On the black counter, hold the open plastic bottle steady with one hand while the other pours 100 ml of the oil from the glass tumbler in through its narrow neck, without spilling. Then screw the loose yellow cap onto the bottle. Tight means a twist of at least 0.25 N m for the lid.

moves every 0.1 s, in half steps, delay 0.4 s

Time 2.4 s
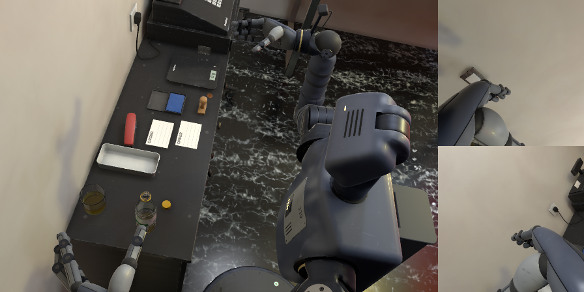C553 R543672468410509456457509590096t515488623i521606624m504606625r487607622l472604602e609747470 L475651312489501599598486511096t515512623i521394624m504394625r487393622l472396602e513728260

hold
hold
hold
R476520504502498499500t500503501i500497501m500497500r500497500l500498501 L499524511498504501500
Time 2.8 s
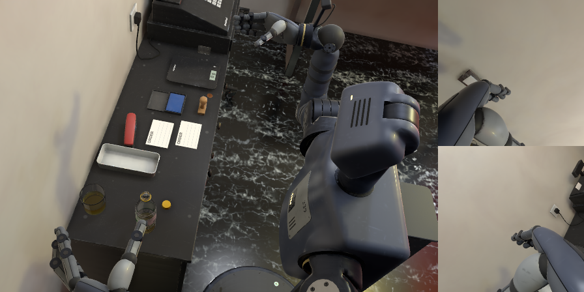C553 R543668468410509456457509590096t515488623i521606624m504606625r487607622l472604602e609742468 L475647312489501599598487511096t515512623i521394624m504394625r487393622l472396602e514724260

R452542508504496499500t500505501i500495501m500495500r500495500l500497502 L498552524497508503500
R432560510503494497500m500495500r500495500 L496576537495510504500
R422568513503494497500t500505501i500496501m500498500l500498501 L494586544492510503500
R418574515503494497500t500501500i500499500m500499500 L494592546492512503500
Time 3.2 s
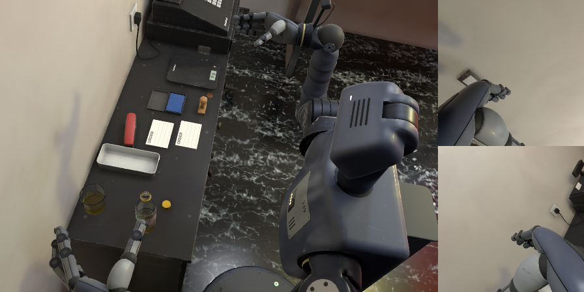C553 R542669468410509456457508590096t515488623i521606624m504606625r487607622l472604602e609742468 L475647312489501599599487511096t515512623i521394624m504394625r487393622l472396602e514724260

R418574515505494496500m500499500 L496592546493512504500e546566535
R419576510505494496500t500499500i500501500 L496592546491512505500e546562537
R421578503505494496500i500501500 L496592546491512505500
R423580496505496496500 L494594546493512504500
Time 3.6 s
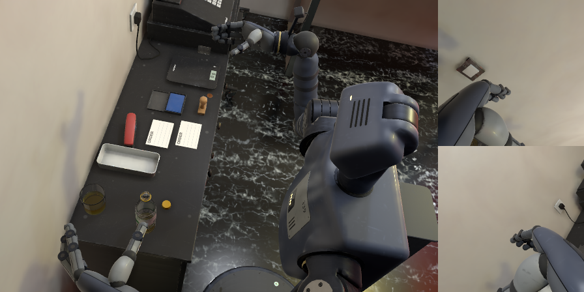C553 R528682470413512452453507588091t515494624i521600626m504601625r488601622l472601604e609749461 L475664321497505600599489504096t515512623i521394624m504394625r487393622l472396602e520735264

R425580489505494496500 L494594544493512504500
R427580482505494496500 L496592544493512504500
R430582475505494496500 L496592546492512503500
R435584469505494496500 L496592546492512503500
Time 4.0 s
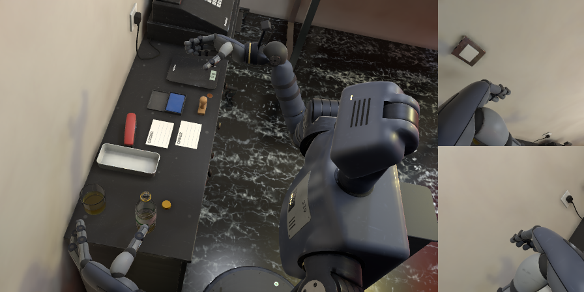C553 R511698472416516448448505586092t515493624i521600626m504601625r488601622l472600604e606755453 L474684330505511599600493495096t515512623i521394624m504394625r487393622l472396602e530748271

R437584464505494496500 L496592546493512504500
R439582457505492496500 L496592546493512504500e534522526
R442582452505492496500 L496592546491512505500e528518526
R445582451505494496500 L496592546491512503500
